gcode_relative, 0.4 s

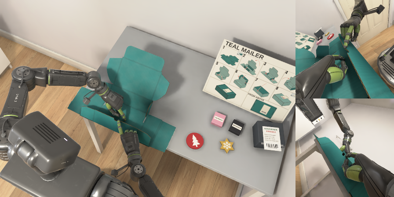R 365 -72 818, 64 36 -68, 43 57 70, 0, tips 33 78 94, 29 119 117, 6 40 64, -10 38 59, -22 38 55. L 442 38 808, -8 -1 -100, -1 100 -1, 0, tips 32 -78 95, 29 -111 121, 5 -40 64, -10 -37 59, -22 -37 55. Base. Camera -74 -373 2136, 44 20 -88, 43 -90 1

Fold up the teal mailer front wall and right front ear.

T1 G91 G1 X7.4 Y-4.3 Z-2.0 A-4.0 B2.5 C2.1 S0.0
T1 M100 (index) 0.3 -4.2 2.5
T2 G91 G1 X0.5 Y0.0 Z-0.3
T2 M100 (index) 0.4 1.2 0.0
